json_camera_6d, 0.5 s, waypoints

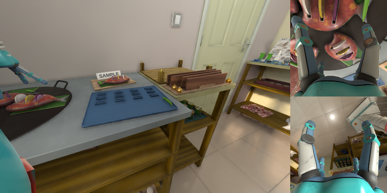R 434 -9 -188, 0 89 45, -77 -29 57, 126, tips 0 -73 123, 72 0 123, 0 72 123, -72 0 123. L -475 -31 389, 0 89 46, -37 -43 83, 126, tips 0 72 123, 91 0 113, 0 -73 123, -93 0 112. Base. Head 40 27. Camera 220, 0 -89 -45
{"right": {"position": [0.434, -0.009, -0.188], "rotation": [-0.643, 0.347, -0.683, -0.766, -0.292, 0.572], "gripper": 0.126, "thumb": [0.000, -0.073, 0.123], "index": [0.072, 0.000, 0.123], "middle": [0.000, 0.072, 0.123], "ring": [-0.072, 0.000, 0.123]}, "left": {"position": [-0.475, -0.031, 0.389], "rotation": [-0.931, 0.167, -0.326, -0.366, -0.426, 0.828], "gripper": 0.126, "thumb": [0.000, 0.072, 0.123], "index": [0.091, 0.000, 0.113], "middle": [0.000, -0.073, 0.123], "ring": [-0.093, 0.000, 0.112]}, "base": [0.000, 0.000, 0.000], "head": [0.698, 0.471]}

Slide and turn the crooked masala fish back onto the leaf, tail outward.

{"right": {"position": [0.434, -0.009, -0.188], "rotation": [-0.643, 0.347, -0.683, -0.766, -0.292, 0.573], "gripper": 0.126, "thumb": [0.000, -0.073, 0.123], "index": [0.072, 0.000, 0.123], "middle": [0.000, 0.072, 0.123], "ring": [-0.072, 0.000, 0.123]}, "left": {"position": [-0.568, -0.025, 0.400], "rotation": [-0.844, 0.245, -0.477, -0.536, -0.383, 0.752], "gripper": 0.126, "thumb": [0.000, 0.073, 0.123], "index": [0.096, 0.000, 0.108], "middle": [0.000, -0.072, 0.123], "ring": [-0.096, 0.000, 0.109]}, "base": [0.000, 0.000, 0.000], "head": [0.698, 0.471]}
